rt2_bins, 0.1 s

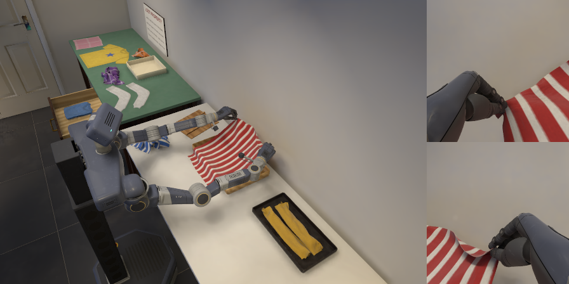R 850 -147 1002, 57 62 -54, 67 3 74, 0, tips 14 41 125, 23 49 125, 4 48 126, -13 47 122, -28 49 110. L 851 161 1006, 77 -4 -64, -64 3 -77, 0, tips 14 -43 125, 23 -47 124, 3 -55 127, -13 -47 122, -27 -48 109. Base. Camera -48 -1096 2159, 38 65 -66, 86 -51 0

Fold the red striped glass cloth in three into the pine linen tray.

0 128 128 129 128 128 128 255 128 128 128 128 128 128 128 128 128 128 128 128 128 128 128 128 128 128 128 128 128 255 128 128 128 128 128 128 128 128 128 128 128 128 128 128 128 128 128 128
